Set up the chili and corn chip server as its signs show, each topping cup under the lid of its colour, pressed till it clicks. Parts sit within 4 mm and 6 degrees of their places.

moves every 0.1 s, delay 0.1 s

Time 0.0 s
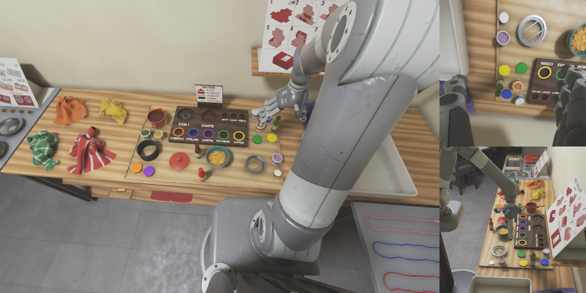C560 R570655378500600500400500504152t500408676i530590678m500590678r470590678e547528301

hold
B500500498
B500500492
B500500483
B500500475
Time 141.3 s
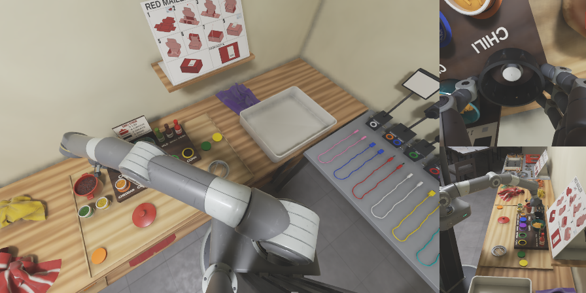C560 R368712355499597524400500497108t500431676i530555678m500563678r470556678e453610302

Rt500490500i500516500m500512500r500515500
Rt500494500m500508500
Rt500497500m500504500
Rt500501500
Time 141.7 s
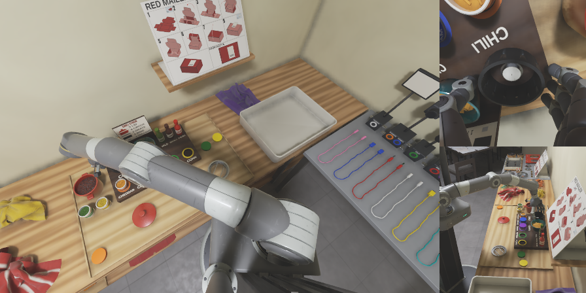C560 R368712355499597524400500497124t500425676i530570678m500572678r470570678e453610302

hold
hold
R501495500
R501489500t500499500i500502500m500501500r500502500
R501482500500501500500t500497500i500504500m500503500r500504500
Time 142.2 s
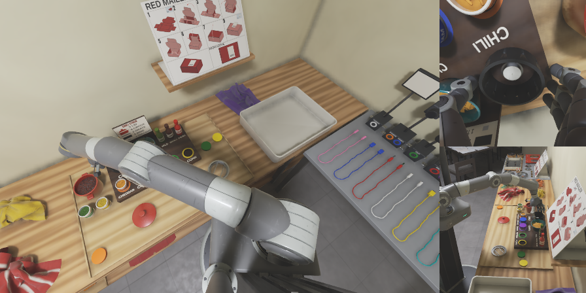C560 R368710355499597524400500497123t500426676i530571678m500572678r470571678e453608302

R503479500500503500500
R510480499500505500500
R519483499499507500500
R531487499499509500500
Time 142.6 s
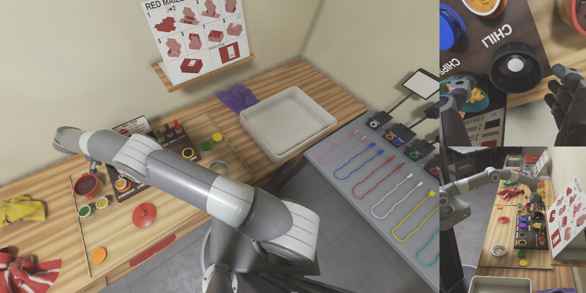C560 R372702355501597524400500505128t500424676i530575678m500575678r470574678e455596302

R541491498498510500500
R547495497498512500500e514458497
R549498497498514500500
R550500496498516499500
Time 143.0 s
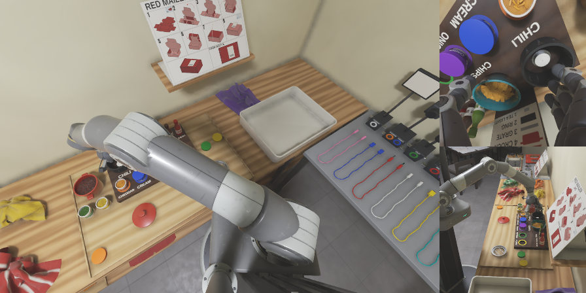C560 R392699354504598521403499523128t500424676i530575678m500575678r470574678e462577301

R551501497498516499500
R551502498498515500500
R551501498497515500500
R550501497497515500500
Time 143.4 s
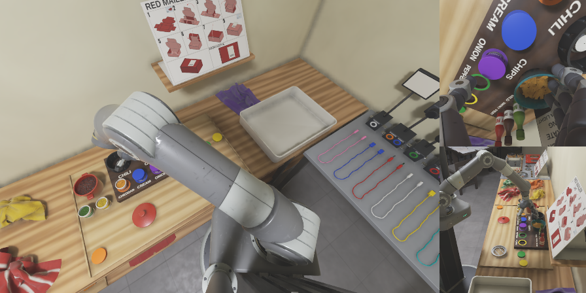C560 R415700352507598517411499546128t500424676i530575678m500575678r470574678e470564301

R550501497498516500500
R550501497498516500500
R550501498498515500500
R550501498498515501500
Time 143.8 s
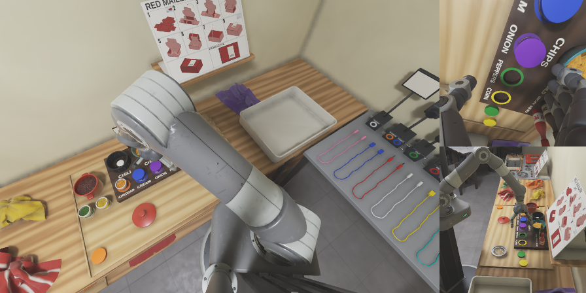C560 R437700351510599512425500566128t500424676i530575678m500575678r470574678e478555302

R550501497498515501500
R551501497499515501500
R551502497499515501500
R550503497498515501500
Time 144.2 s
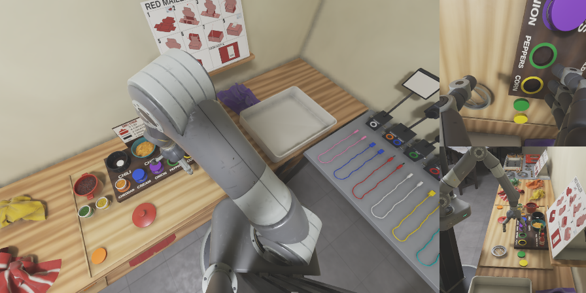C560 R460701349509599508442499582128t500424676i530575678m500575678r470574678e486548304

R550504498498515501500
R550505498499515501500
R550507498499515501500
R547510497499514501500
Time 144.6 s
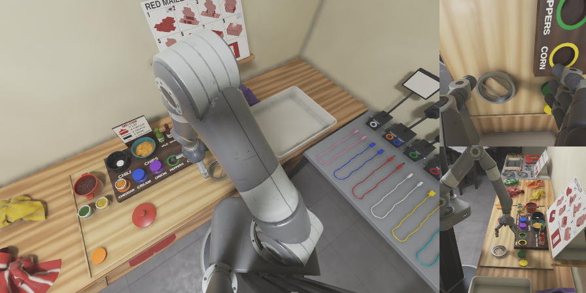C560 R483704348508600504463499593128t500424676i530575678m500575678r470574678e496545309

R542513498499513501500
R534516498499511501500
R525518499500508501500
R515517499500506500500
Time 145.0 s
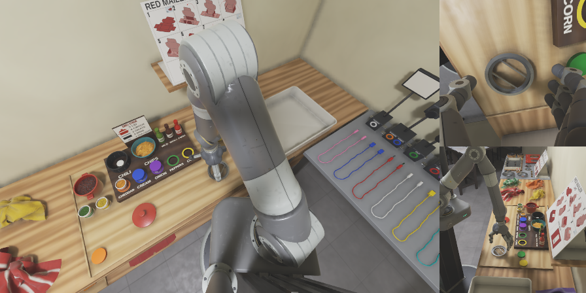C560 R498711347507600502480500598128t500424676i530575678m500575678r470574678e501547317

R507514500500505500500
R502509500
hold
R500500499500500500500
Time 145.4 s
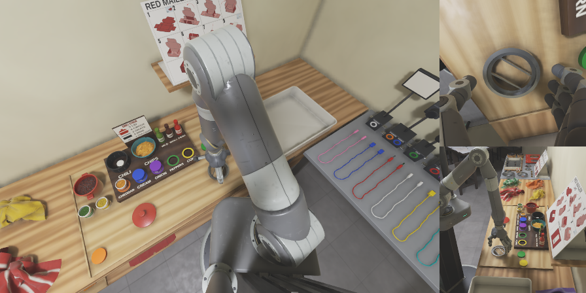C560 R500715347507600501484500599128t500424676i530575678m500575678r470574678e501550321

hold
hold
R500503500
R500508500
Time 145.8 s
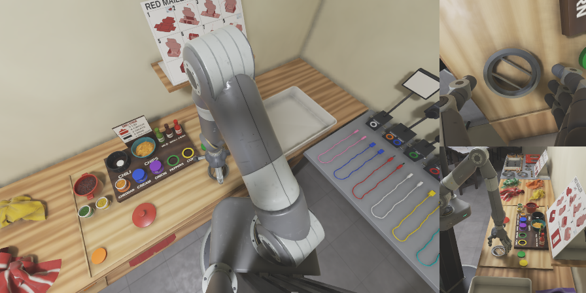C560 R500715347507600501484500599128t500424676i530575678m500575678r470574678e501551321

R500512500
R500513500t500504500i500499500m500499500r500499500
R500512499t500507500i500496500m500496500r500496500
R500508500
